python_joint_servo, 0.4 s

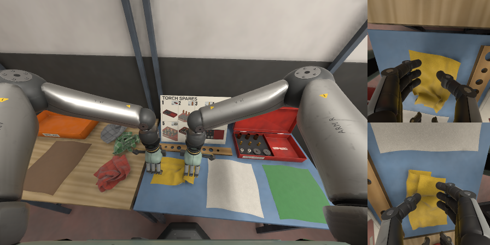R joints 102 15 -119 112 -60 6 11, 409 -37 74, -8 3 -100, -99 11 8, 31, tips 0 -25 145, 23 23 147, 0 24 147, -23 24 147. L joints 104 28 -123 117 -62 4 -11, 421 134 72, -8 0 -100, 99 -11 -8, 31, tips 0 25 145, 23 -24 147, 0 -24 146, -23 -24 147. Torso joints 793. Base. Head 0 45. Camera 137 1 672, 70 0 -71, 0 -100 0
right.servo_j([1.786, 0.259, -2.072, 1.961, -1.046, 0.106, 0.199])
right.gripper.move(0.031)
right.move_thumb(0.000, -0.025, 0.145)
right.move_index(0.023, 0.023, 0.147)
right.move_middle(0.000, 0.024, 0.147)
right.move_ring(-0.023, 0.024, 0.147)
left.servo_j([1.814, 0.490, -2.141, 2.040, -1.076, 0.069, -0.190])
left.gripper.move(0.031)
left.move_thumb(0.000, 0.025, 0.145)
left.move_index(0.023, -0.024, 0.147)
left.move_middle(0.000, -0.024, 0.146)
left.move_ring(-0.023, -0.024, 0.147)
torso.move(0.793)
base.move(0.000, 0.000, 0.000)
head.move(0.000, 0.785)

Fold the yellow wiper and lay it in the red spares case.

right.servo_j([1.773, 0.241, -2.078, 2.042, -1.056, 0.003, 0.284])
right.gripper.move(0.032)
left.servo_j([1.801, 0.511, -2.159, 2.140, -1.069, -0.056, -0.126])
left.gripper.move(0.032)
torso.move(0.792)
